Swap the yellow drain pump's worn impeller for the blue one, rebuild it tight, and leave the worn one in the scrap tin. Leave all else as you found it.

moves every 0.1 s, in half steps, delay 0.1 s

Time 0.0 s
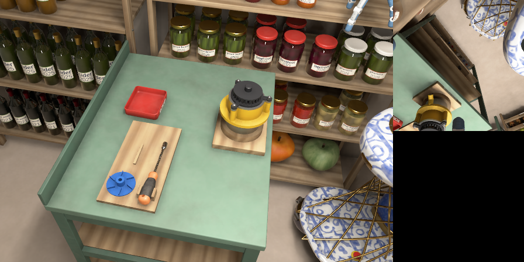C547 R633636495501600500520500402142t500418647i571541647m429541647e702577454

hold
R500494500
R500480500e500482500
R500464500e500464500
R500452500e500454500
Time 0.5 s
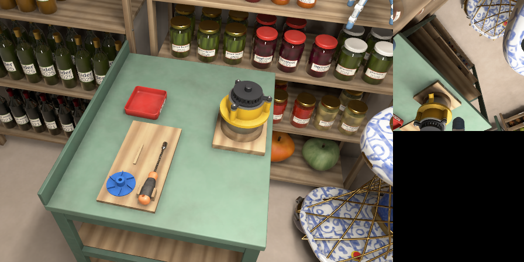C547 R633631495501600500520500402142t500418647i571541647m429541647e702574454

R500450500e498456499
R500454500e498458499
R500462500e500460500
R500476500e502464501
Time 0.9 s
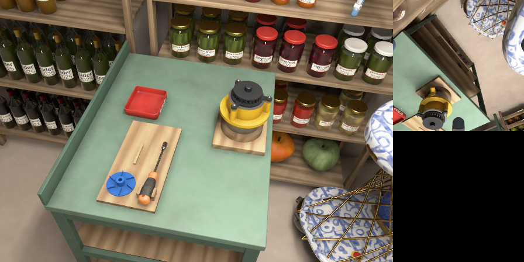C547 R633622495501600500520500402142t500418647i571541647m429541647e702565454

hold
hold
hold
hold
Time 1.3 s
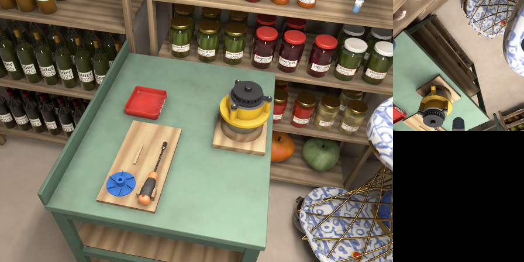C547 R633621495501600500520500402142t500418647i571541647m429541647e703562454

hold
R497498497
R488494483500504500500
R473488457501512498500
R457482426501520498500
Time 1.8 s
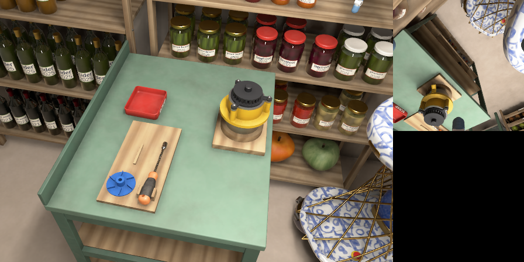C547 R630619491501600500516500401142t500418647i571541647m429541647e701562453

R447480397500528497500
R447482372501534496500
R452486353501538493500
R465492340500538490500
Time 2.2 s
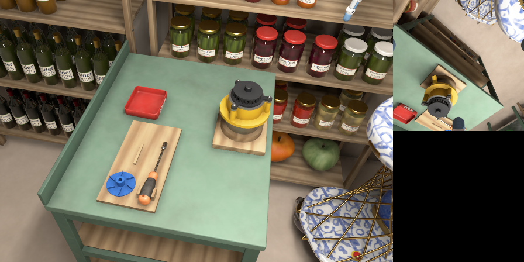C547 R620616466505600502493502400142t500418647i571541647m429541647e696560448

R479500341500538490500e471492469
R496504353502534488500e474492469
R508508373503530490500e477494474
R512508399503524490500
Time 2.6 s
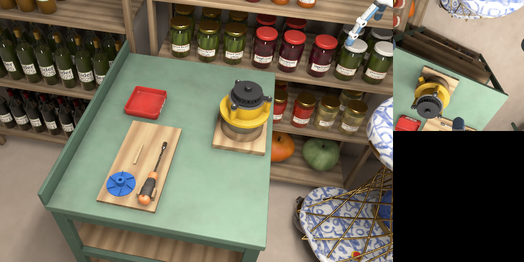C547 R618616435513599504469508405142t500418647i571541647m429541647e691558442

R513508430501518493500
R509504464498510496500
hold
R501498498498500499500
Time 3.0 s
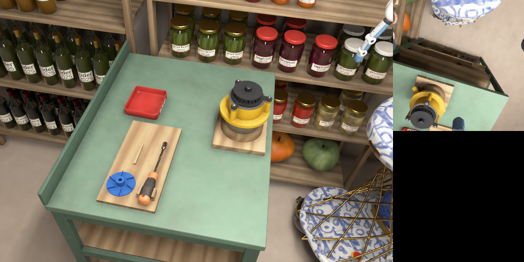C547 R620617426517599504461510409142t500418647i571541647m429541647e689558441

hold
R500500500
B501501499
R499500502 B505504496
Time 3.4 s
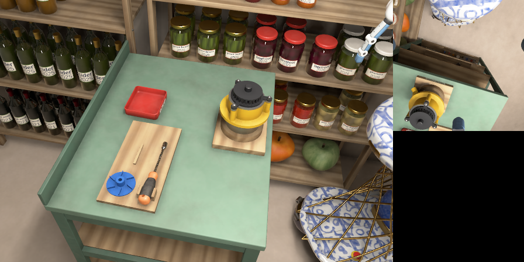C547 R620617426517598503461510409142t500418647i571541647m429541647e689558441

B511510491
B518516486
B525521481
B531525477
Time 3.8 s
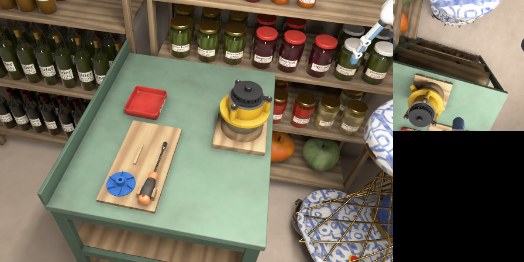C547 R614617421517598503457510410142t500418647i571541647m429541647e683558434

B536530472
B541534468
B545537466
B548539464
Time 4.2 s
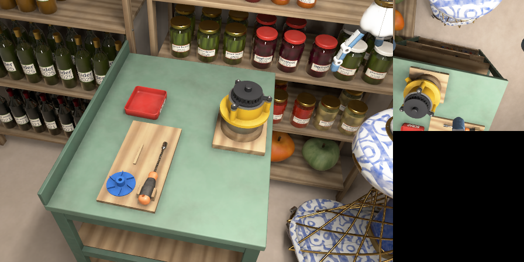C547 R599617412517598501449510414142t500418647i571541647m429541647e669558418

B550540462
B551541461
B550541462
B549540463
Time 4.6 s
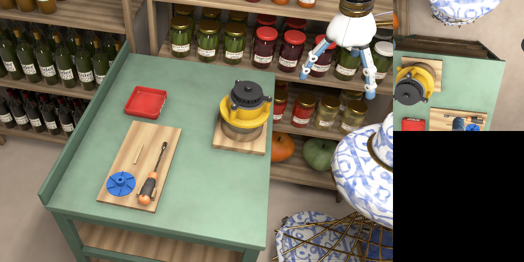C547 R578617402517598499440510420142t500418647i571541647m429541647e649558401

B547538464
B544535467
B540532470
B534529474
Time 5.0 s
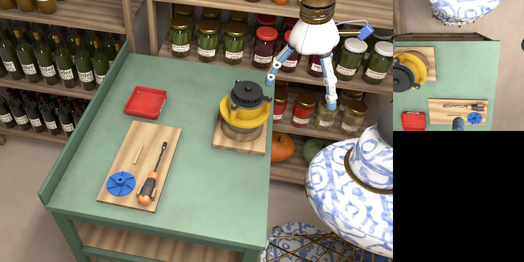C547 R559617395517598497433510427142t500418647i571541647m429541647e629558387

B529525477
B523519482
B516514487
B509508493
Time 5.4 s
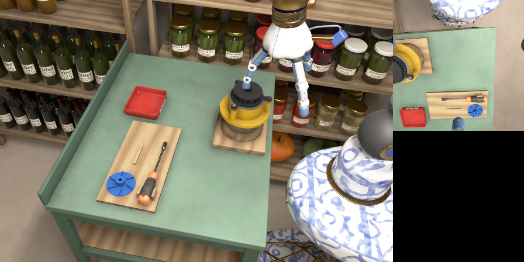C547 R548617393517598496429510431142t500418647i571541647m429541647e618558380

hold
hold
hold
hold
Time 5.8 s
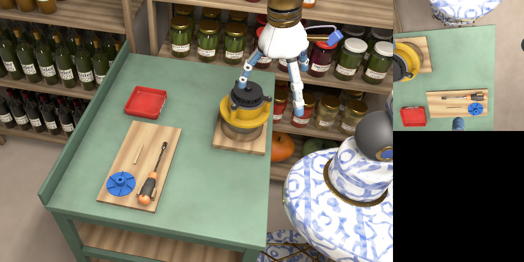C547 R548617393517598496428510431142t500418647i571541647m429541647e617558380

hold
hold
R494482501503498500500t500502500i499499500m501499500
R482468500506496499500t500507500i494497500m506497500
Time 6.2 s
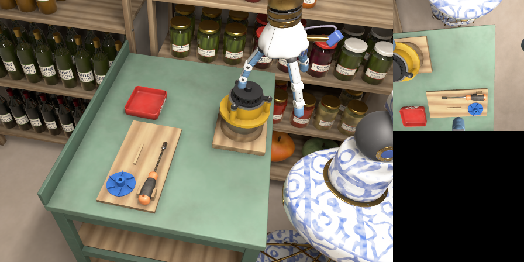C547 R547616392517598497429510431142t500419647i571541647m429541647e616558380

R455470502514488499500t500512500i490494500m510494500
R428480503523482498500t500511500i490495500m510495500
R412490503527478499500t500509500i491495500m509495500
R411496505528478497500t500506500i491495500m509495500
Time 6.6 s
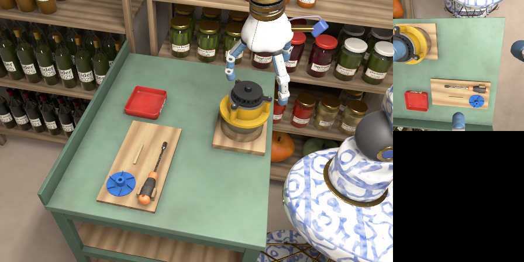C547 R534611394518598513437522425121t500432647i559534647m441534647e604558380

R412500503528478494500t500505500i491494500m509494500
R409502504528478494500t500505500i491495500m509495500
R409504504529478493500t500506500i491495500m509495500
R412502506529478493500t500507500i491495500m509495500
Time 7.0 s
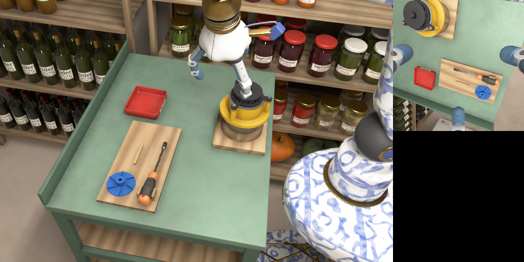C547 R515611395519592535451540422100t500438647i549528647m451528647e584561380

R411504505529478493500t500508500i490494500m510494500
R411510505529478490500t500508500i490494500m510494500
R418532506526480490500t500508500i496498500m504498500
R429558504523484490500t500508500i496497500m504497500
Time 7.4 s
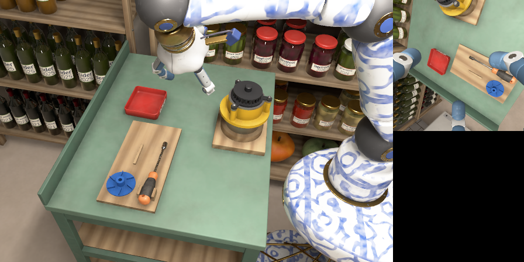C547 R497614397519581555466558426078t500448647i538522647m462522647e565569376

R451586504518488494500t500509500i497498500m503498500
R466604501513492497500t500503500i494496499m506496499
R476612501508494496500t500517496i476486492m524486492
R477614502507494498500t500504500i500500499m500500499
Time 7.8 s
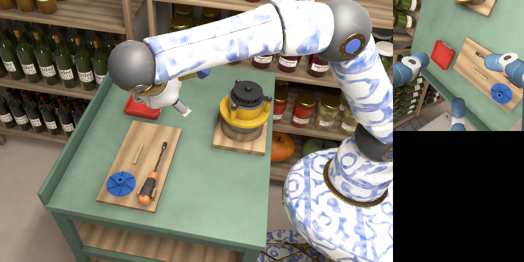C547 R488634397519574564474567430059t500457647i531517646m469517646e555575373

R477614502507496498500t500502500i505503501m495503501
R479612501505496497500
R479612501505494497500
R479612501505494497500
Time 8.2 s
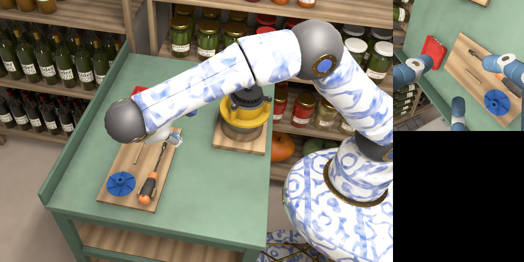C547 R484658398519571568478571433064t500460646i535520647m465520647e546584371

R479612501507496498500
R479612501507496498500
R479612501505494497500
R477608502505494497500
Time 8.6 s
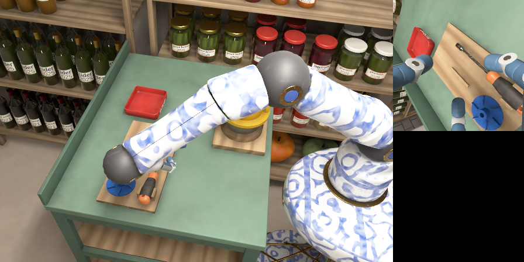C547 R479682398519566573482575436065t500459646i535520647m465520647e536598368

R480600502505496497500
R484586500504496498500
R488560498503496500500
R493538499
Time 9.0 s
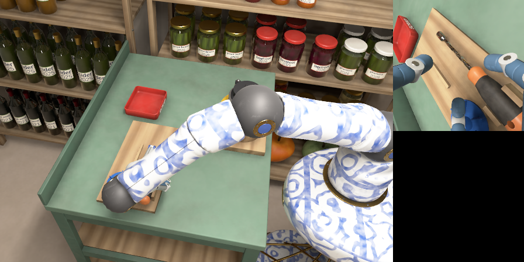C547 R476700398518563575485578439065t500459646i535520647m465520647e529612365

hold
R499504502500500500500
hold
hold
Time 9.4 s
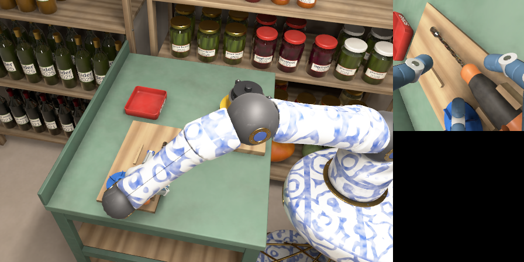C547 R475702399518563576486578439065t500459646i535520647m465520647e528615365

R499512514t500503500i497499500m503499500
R497526526t500505500i496498500m504498500
R496534520500498500500i496498500m504498500
R499530507t500505500i496497500m504497500
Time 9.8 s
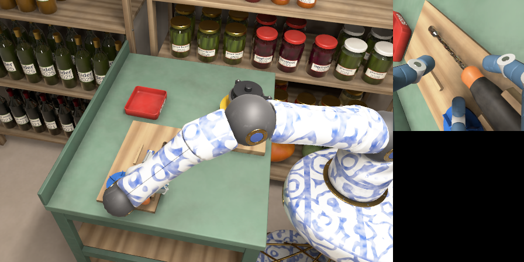C547 R475707402518563576486578439058t500463647i532519647m468519647e527617367

R500522500t500505500i496497500m504497500
R500516500t500505500i496497500m504497500
R500512500t500505500i496498500m505498500
R500510500t500505500i495499500m505499500
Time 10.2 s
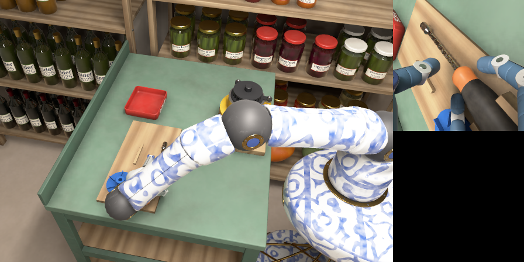C547 R475710402517563576486578439046t500469646i528513646m472514646e526620366

R500510500t500505500i495500500m505500500
R502510501t500505500i495501500m505500500
R502510501t500505500i495501500m505501500
R502510501t500505500i495502501m505501501
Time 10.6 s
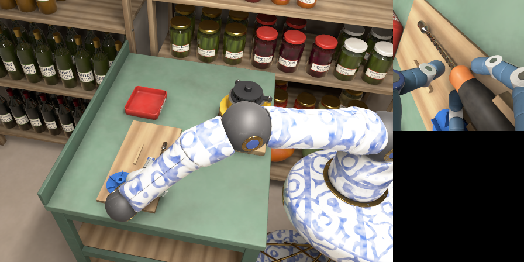C547 R474711402517563576486578439034t500475646i524509646m476509646e526621366

R502510501t500505500i496502501m505502501
Rt500505500i496502501m504502501
R500508503t500505500i495503501m505502501
Rt500499500i499505501m505502501
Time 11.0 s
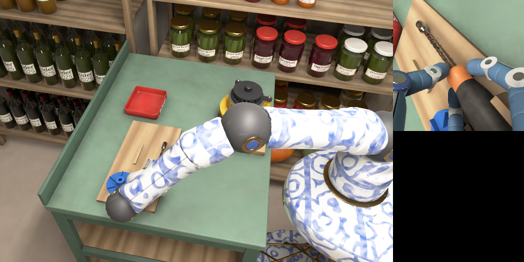C547 R474712402517563576486578439026t500480647i521506646m480507646e526621366

Rt500499500m505502501
Rm503502500
Rt500507498i492502499m506501498
R502506501t500513495i486498495m512498494
Rt500516493i482495492m516495491
Rm516494492
R500502500
R502486501t500513494
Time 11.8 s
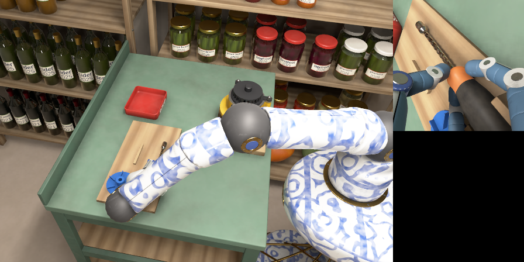C547 R474712402518563576486578439021t500481646i519506645m484506645e526621366

R502466504496500502500
R504440514483500505500
R507424526469500506500
R510422539461500510500
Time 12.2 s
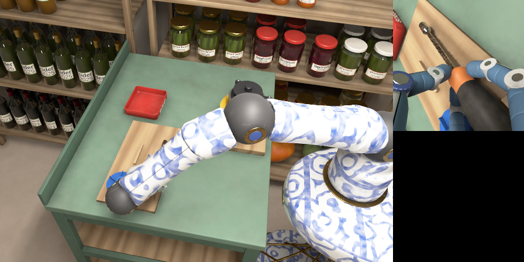C547 R475704404516569571485572433021t500483646i519507645m484507646e530607372

R510428542456500510500
R510434542454502509500
R510440544453502511500
R511448547450500511500t500511495i484492493m516492491
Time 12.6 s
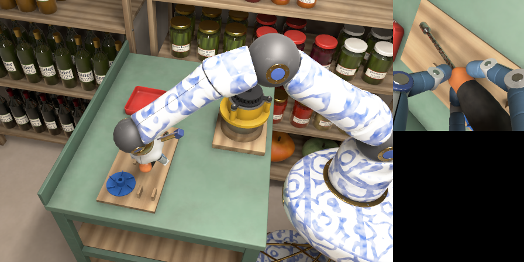C547 R477690412510589545480546414021t500483646i519507645m484507646e541589389

R511454550449500512500
R511464550447500511500
R511474550446500513500
R511482553444500511500
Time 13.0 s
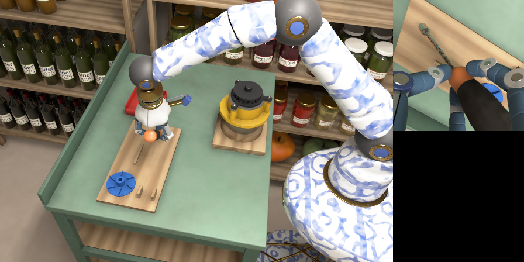C547 R479681420502600509477509403021t500483646i520507646m484507646e552584409

R511484553444500511500
R509486549449500512500i483492491
R510490542457500512500
R507494529468500508500
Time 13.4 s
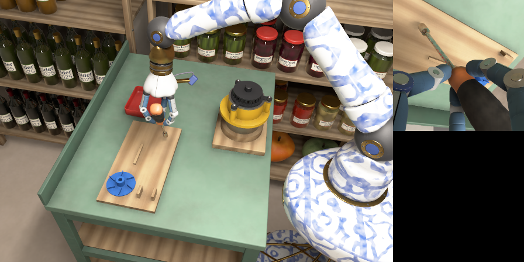C547 R481678430493596472478472407021t500483646i520507646m484507646e559590426

R505496517481500505500
R502498507490500502500
hold
hold
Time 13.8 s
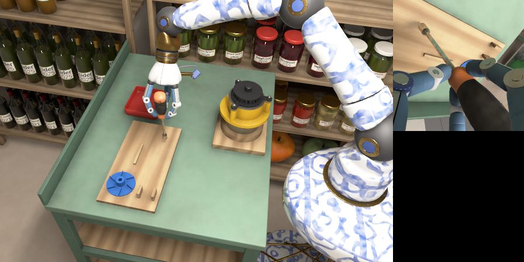C547 R482677433490591461479459411021t500483646i519507645m484507646e560593431

hold
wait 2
R500504500
R500508500
R500512500
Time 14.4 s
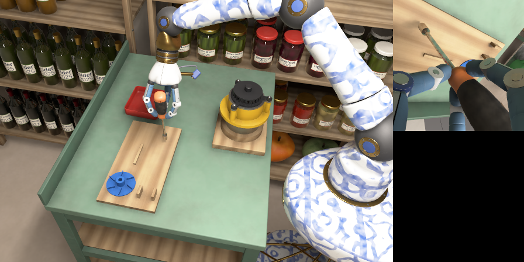C547 R482678433490591461479459411021t500483646i519507645m484507646e560593431

R501512498m515491491
R501512498
R500510500
R500510500
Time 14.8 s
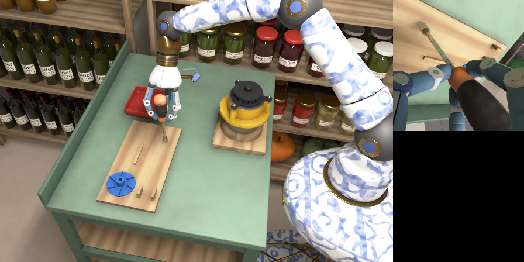C547 R482680432490591460479459411021t500483646i519507645m483506646e559594431

R500510500
R500510500
R500498500
hold
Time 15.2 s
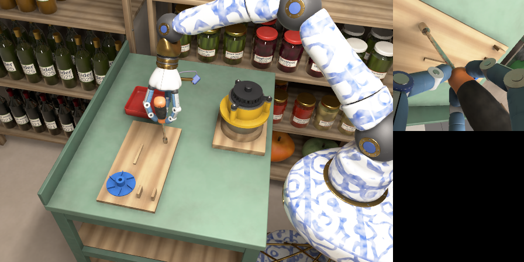C547 R482682432490591460479459411021t500483646i519507645m483507646e559595432

hold
hold
hold
hold
R502502501514500496500
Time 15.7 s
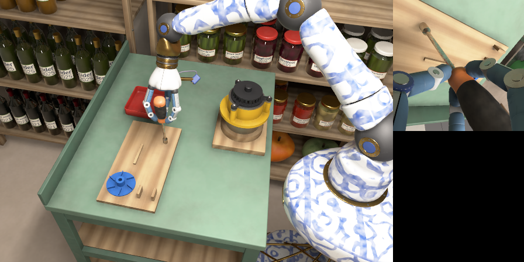C547 R481681432490591461479459411021t500483646i519507645m483506646e559594432

R502504501526500493500
R500504500535500492500
R500502503539500490500
R500504503540500489500
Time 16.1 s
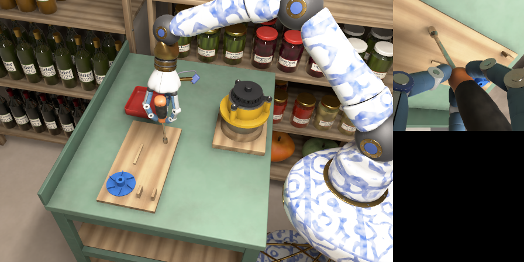C547 R482681433495597478478478405021t500483646i519507645m483506645e557589423

R499504502540500489500i485492493m515493493
R500504500539500490500
R501506498538500492500
R500506497532500492500
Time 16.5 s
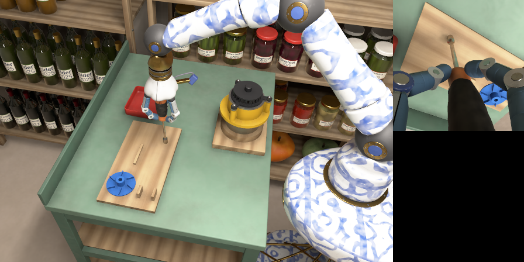C547 R482681434501600505478505403020t500483646i519505644m483505645e553585412

R498504499523500493500
R499500502503500500500
R502498501483500505500
R502496507474500507500
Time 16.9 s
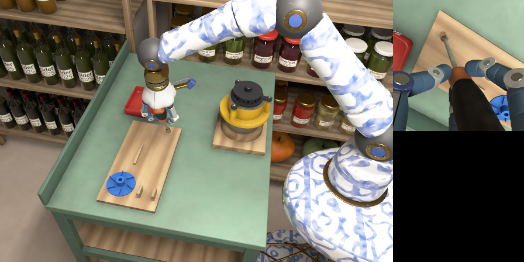C547 R482682434504599514478515404021t500483646i519506645m484506645e552585410

R501498506477500507500
R500498503485500503500
hold
hold
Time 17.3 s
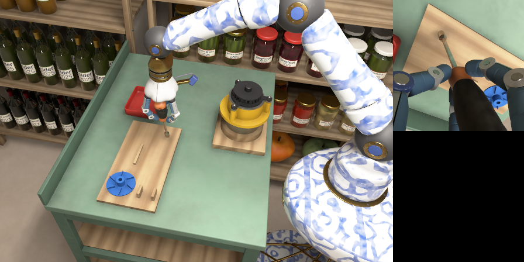C547 R482682434500600500478500403021t500483646i519506645m484506645e554586415

hold
R502498507496500502500
R503494513489500504500
R504492521482500503500
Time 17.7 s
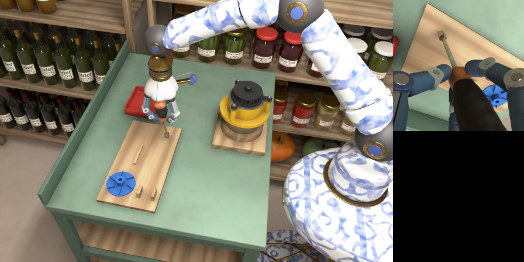C547 R482682435500600498478498403021t500483646i519506645m484506645e555586417

R504492527479500504500t501510495i483493492m515492492
R506494531476500504500
R508496532476500504500
R507498529479500504500
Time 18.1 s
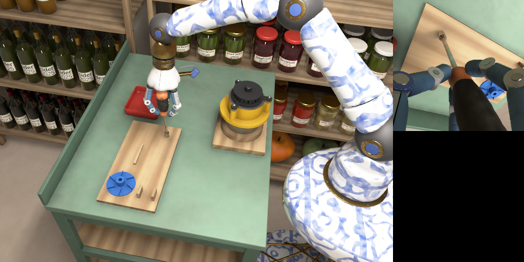C547 R483680440497598482478482404020t500483646i519506645m484506645e557591426

R504498524482500503500
R502498517486500501500
R502500510492500501500
hold
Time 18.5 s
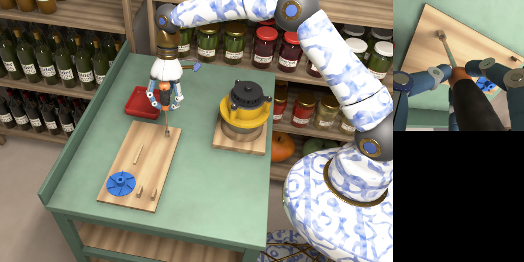C547 R484680444495595470478470407020t500483646i519506645m483506645e557596431

hold
R500498500
hold
R500500500
R500502500
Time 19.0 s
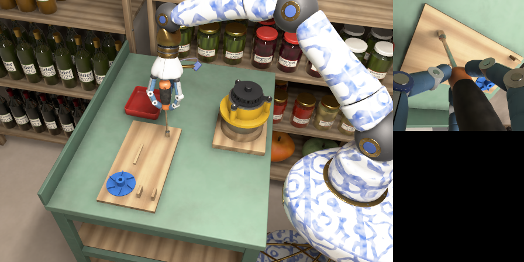C547 R484680444495595470478469407020t500483646i519506645m483506645e558596431

R500504500
hold
R500502500
R500504500
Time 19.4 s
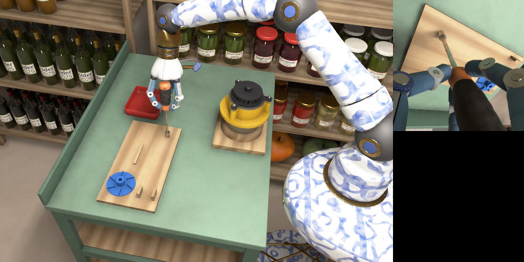C547 R484681444495595470478469407020t500483646i519506645m483506645e557596431

R500504500
R500498500
hold
hold
hold
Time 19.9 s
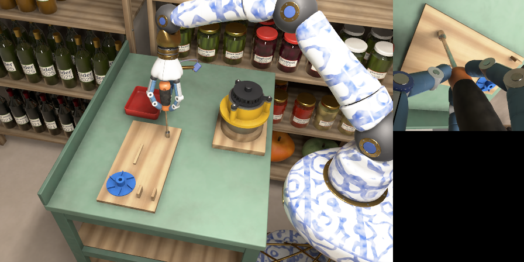C547 R484681444495595470478469407021t500483646i519506645m483506645e557596431

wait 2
R500500500t501509496i485494493m514493493
Rt500504498i493497497m507497497
Rt500499500i500500501m499500500
Rt500499500i501501500
Rt500499500i501501500m499501500
Rt500499500
hold
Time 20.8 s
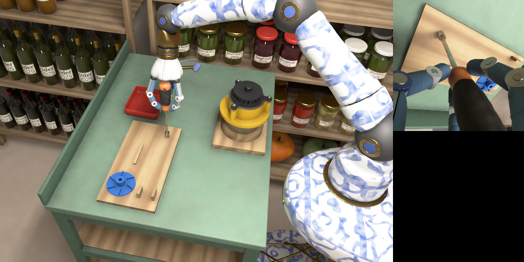C547 R484681444495595470478469407025t500481646i521507646m482507646e557596431

hold
hold
R501498498506500499500
R501494498511500499500
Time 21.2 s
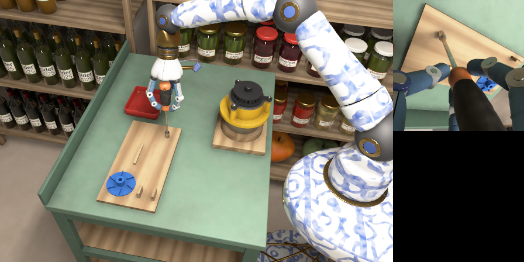C547 R484681444495596471478471407025t500480646i521507645m482507646e557596431

R501492496517500498500
R501492498522500495500
R501492498525500495500
R500492497527500496500
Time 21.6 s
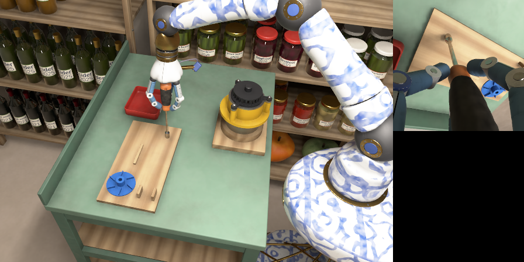C547 R484680444498599485478485404025t500480646i521507645m482507646e557591425

R503494497524500496500t500499500i499501500m500501500
R501494496520500498500t500498500i498501500m499502500
R501496498513500497500
Ri499502501m499502501
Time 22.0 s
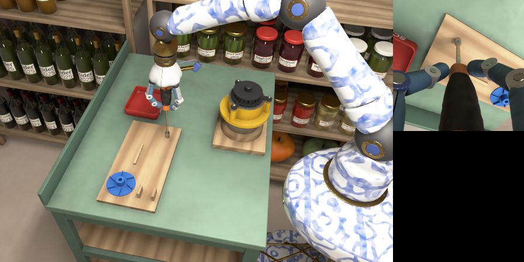C547 R484679444500600499478499403026t500479646i520508645m481509646e556587419

R499500502
hold
Ri500501500m500501500
Rt500501500i499501500m502500500
Rt500504500i496499500m505498500
